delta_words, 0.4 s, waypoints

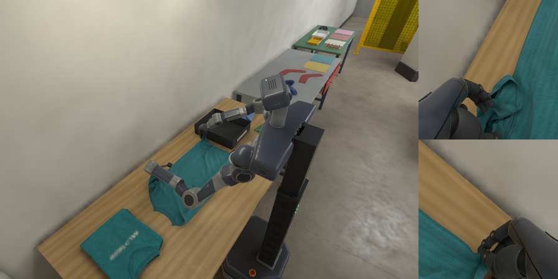R -48 1116 1363, 1 100 3, -82 -1 57, 0, tips 20 52 120, 26 59 127, 5 39 118, -10 43 56, -22 41 51. L -336 1135 988, 0 100 0, 27 0 -96, 37, tips 15 -21 125, 24 -73 125, 6 -73 125, -10 -40 66, -21 -39 59. Base. Camera 1987, 0 64 77, 100 0 0

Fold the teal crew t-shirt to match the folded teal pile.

R right 0t500526483i492474488m500498498r500500500l500500500 L right 8 up 27 near 15 ccw 3 open 2t500500500i500499500m500500500r500500500l499500500 B500500500
